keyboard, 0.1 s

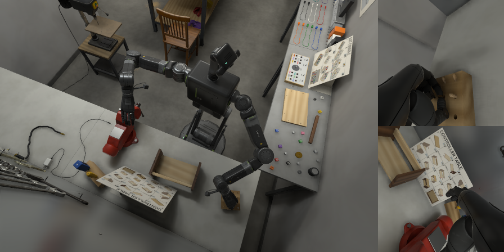R -356 1050 550, -17 99 -1, 7 0 -100, 96, tips 15 -31 112, 21 124 112, 4 124 114, -12 124 110, -29 120 89. L 257 1352 55, 27 96 3, -40 9 91, 0, tips 17 -36 106, 19 -54 108, 6 -43 74, -10 -40 66, -22 -39 60. Base. Camera 1380, -1 91 41, 100 1 0

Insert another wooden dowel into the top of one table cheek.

L> thumb 0 -1 -1 index 0 1 -1 middle 0 0 -1
